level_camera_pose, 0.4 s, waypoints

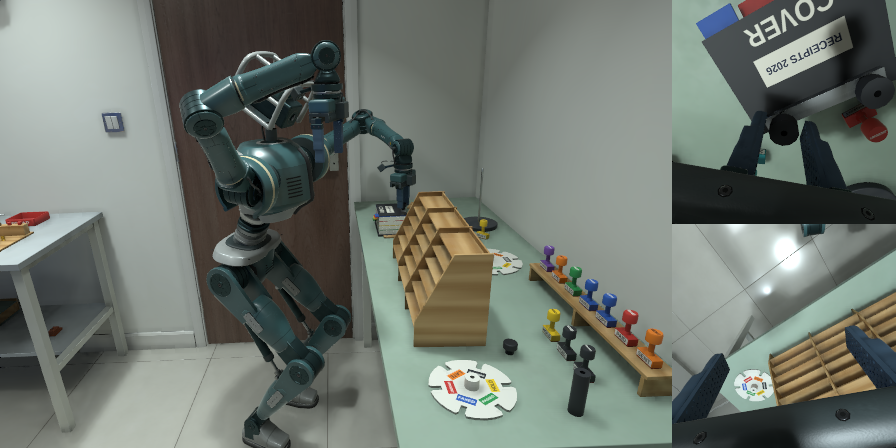R -22 179 1005, 0 100 0, 35 0 94, 110. L 232 479 1554, 1 100 0, 62 -1 78, 33. Base. Camera 594, -1 33 94, 100 4 0
R495545501500600500535500594110 L558620638501600500562499578033 B500500500

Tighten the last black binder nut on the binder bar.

L558620638501600500509500600033
